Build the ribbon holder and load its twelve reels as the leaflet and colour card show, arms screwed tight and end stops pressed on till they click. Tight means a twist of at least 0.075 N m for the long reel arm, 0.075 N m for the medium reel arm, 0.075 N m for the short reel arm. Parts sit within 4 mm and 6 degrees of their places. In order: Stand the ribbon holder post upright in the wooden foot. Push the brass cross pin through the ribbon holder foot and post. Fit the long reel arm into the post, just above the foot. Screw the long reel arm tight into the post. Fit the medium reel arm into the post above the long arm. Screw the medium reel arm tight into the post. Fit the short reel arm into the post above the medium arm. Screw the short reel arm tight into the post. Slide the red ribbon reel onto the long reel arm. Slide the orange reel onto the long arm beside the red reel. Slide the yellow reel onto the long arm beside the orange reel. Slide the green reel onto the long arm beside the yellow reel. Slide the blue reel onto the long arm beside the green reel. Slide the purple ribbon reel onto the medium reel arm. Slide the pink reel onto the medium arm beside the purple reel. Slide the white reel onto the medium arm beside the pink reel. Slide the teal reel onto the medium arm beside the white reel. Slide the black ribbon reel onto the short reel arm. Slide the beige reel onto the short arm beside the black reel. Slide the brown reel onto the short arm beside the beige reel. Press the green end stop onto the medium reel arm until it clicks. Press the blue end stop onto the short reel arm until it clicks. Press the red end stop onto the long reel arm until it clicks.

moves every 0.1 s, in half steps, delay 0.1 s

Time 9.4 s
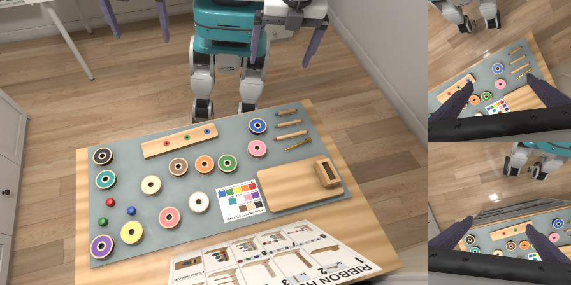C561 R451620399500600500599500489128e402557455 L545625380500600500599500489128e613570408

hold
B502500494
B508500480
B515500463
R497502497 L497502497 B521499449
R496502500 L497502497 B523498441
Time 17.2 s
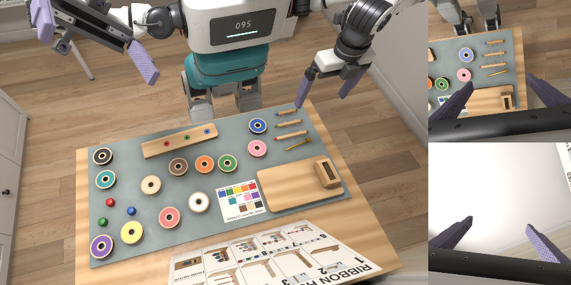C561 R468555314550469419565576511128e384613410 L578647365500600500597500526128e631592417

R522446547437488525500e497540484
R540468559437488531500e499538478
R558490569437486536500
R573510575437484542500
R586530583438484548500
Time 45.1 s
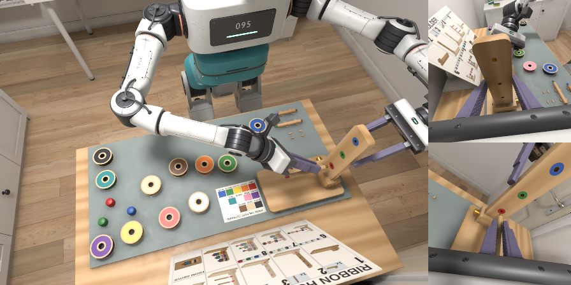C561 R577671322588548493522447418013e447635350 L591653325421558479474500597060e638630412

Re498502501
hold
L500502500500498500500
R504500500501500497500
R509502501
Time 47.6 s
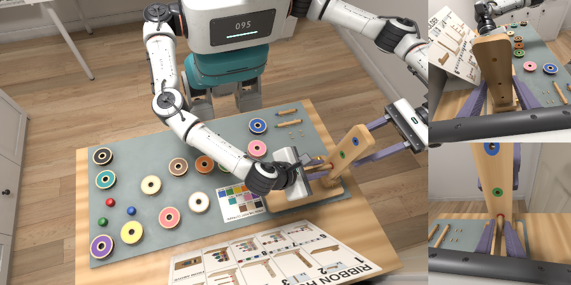C561 R581671322578553533525521406023e473637350 L591653325421557479474500597060e638630413

hold
R499500498499500498500
R495502498492500492500
R488502497482502484500
R476502495469502472500
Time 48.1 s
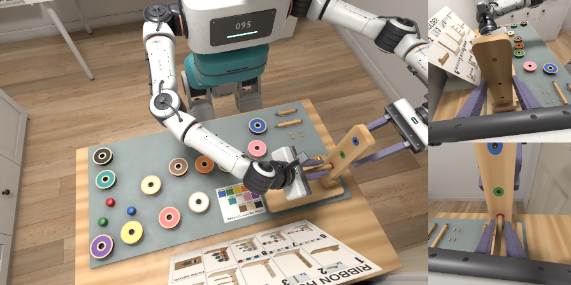C561 R580671322581551529526513404023e467639350 L591653325421557478474500597060e638630413

R468504492455500461500
R463506490442496451500
R459504491434492443500
R463504490430486443500
R472504490431482445500
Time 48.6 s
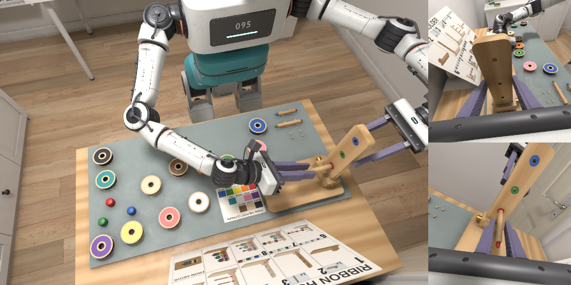C561 R570672320597520514522450416023e446662357 L591653325421558479474500597060e638630413

R485504496436480453500
R496502500448480464500
R500500500461484475500
R501500502476490484487
R501500502488496492500
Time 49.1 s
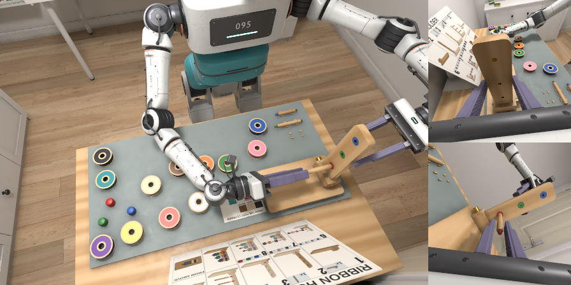C561 R568673319597498525512415449023e457671362 L591653325421557479474500597060e638630413

R503500501
hold
hold
hold
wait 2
R502502499542500512500
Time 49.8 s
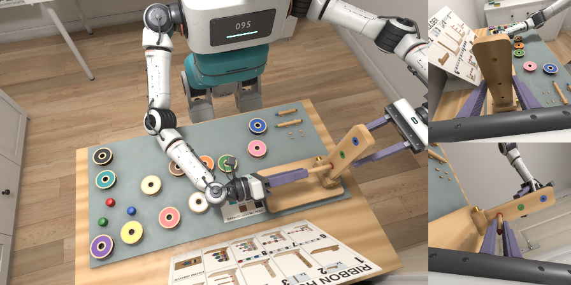C561 R568672319597498525511414451013e458671362 L591653325421558479474500597060e638630413

R502502499586498524500
R502502499603498528500e489482489
R502502499603498528500
R502502499603498528500
R500502500603498528500
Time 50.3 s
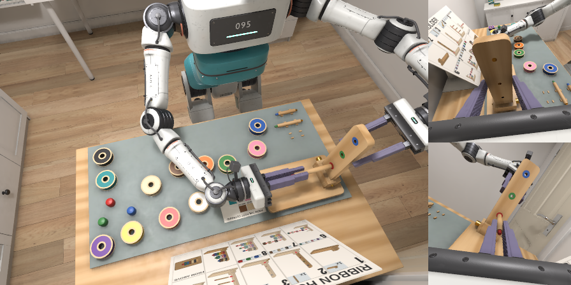C561 R568672319597498525525489404013e455667359 L591653325421558479474500597060e638629413

R500502500603498528500
R501502502603498528500
R501502502603498528500
R501502502603498528500
R501502502601496528500
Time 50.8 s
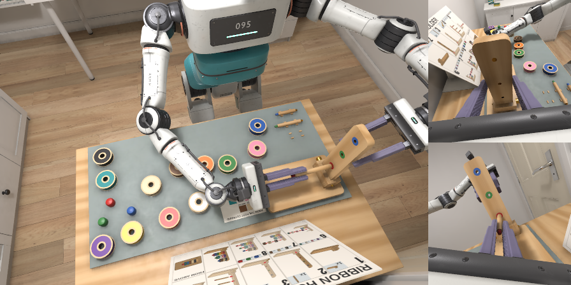C561 R568672319597497525519572433013e454664358 L591653325421558479474500597060e638629413

R501502502601496528500
R501500502603496528500e495474489
R501500502604498530500
R501500502604498530500
R501500502596498526510
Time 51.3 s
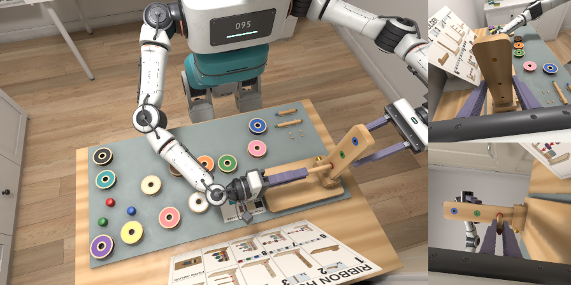C561 R568673319597498525496597524013e452658355 L591653325421557479474500597060e638629413

R501500502559498516507 L499500498
hold
hold
hold
R500500500500500500500
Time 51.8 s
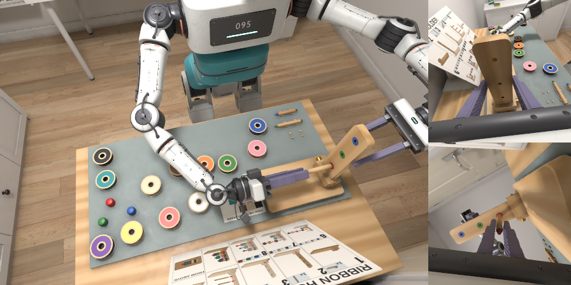C561 R569673319597498525487581556020e452657355 L591653325421558479474500597060e638629413

R499500498493500499500
R499500498456500488500
R500500500418502476500
R500500500401502473500
R500500500397502472500
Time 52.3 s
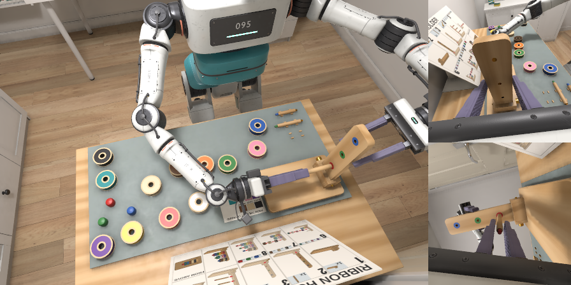C561 R568673319597498525497598519020e453660356 L591653325421558479474500597060e638629413

R500500500397502472500
R500500500397502472500
R500500500397502472500
R500500500397502472500
R500500500397502472500e505512507
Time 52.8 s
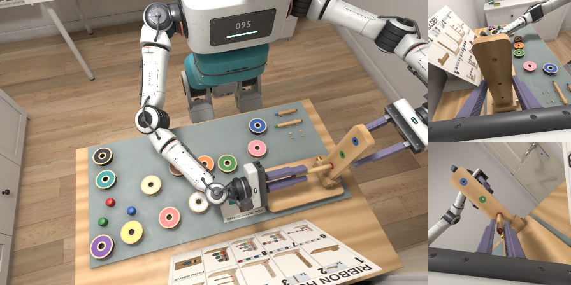C561 R568673319597499525521560423020e454665358 L591653325421558479474500597060e638629413

R500500500399502472500
R500500500399502472500
R500502500397502472500
R500500500397502472500
R500500500397502472500
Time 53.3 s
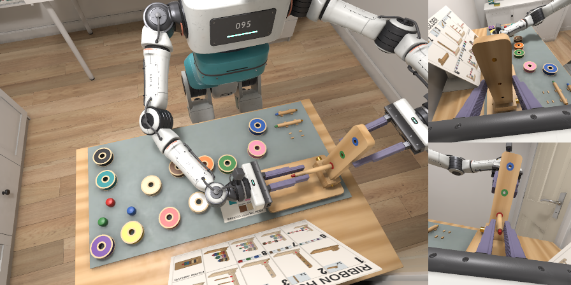C561 R568673319597498525524474406020e456669361 L591653325421558479474500597060e638629413

R500500500397502472500
R500500500405502475489
R500500500441502484500
R500500500478500494500
hold
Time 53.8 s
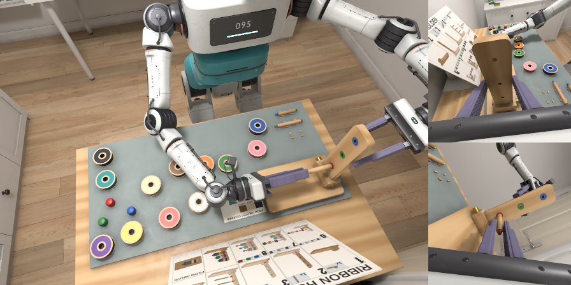C561 R568673319597498525511414451013e458671362 L591653325421558479474500597060e638629413

R500500500508500503500
R500500500544500512500e492490491
R500500500583498521500
R500500500601498527500
R500500500603498528500
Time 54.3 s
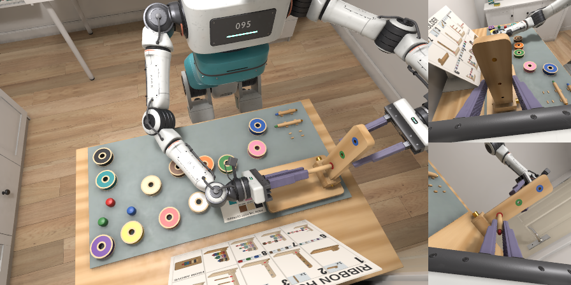C561 R568672319597498525520442421013e456669360 L591653325421558479474500597060e638629413

R500502500603498528500
R500502500603498528500
R500502500603498528500
R500502500603498528500
R501500502603498528500
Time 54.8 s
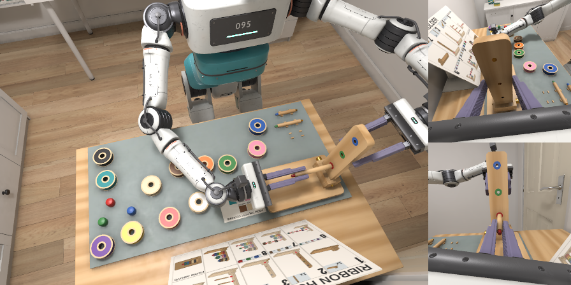C561 R568672319597498526524539411013e455665358 L591653325421558479474500597060e638629413

R501500502603498528500
R501500502603498528500e491478489
R501500502603498528500
R501500502603498528500
R501500502603498528500
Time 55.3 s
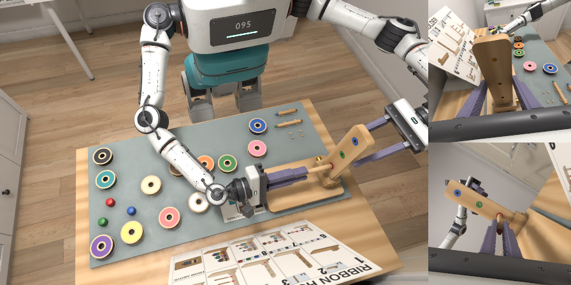C561 R569673319597498525506599485013e453660356 L591653325421558479474500597060e638629413

R501500502603498528500
R501500502596498526510
R501500502559498516507
R501500502520498507500
hold
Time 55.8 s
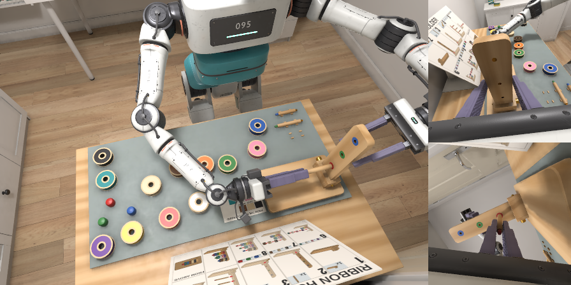C561 R569673319597498525487581557016e453657355 L591653325421558479474500597060e638629413

R499498498492500497500
R499498498456502488500
R500500500417502479500
R500500500399502473500
R500500500397502472500
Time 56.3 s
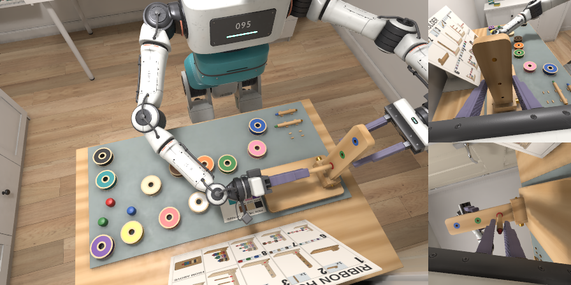C561 R569673319597499525497598518020e453660356 L591653325421558479474500597060e638629413

R500500500397502472500
R500500500397502472500e505514507
R500502500399502472500
R500500500397502472500
R500500500397502472500
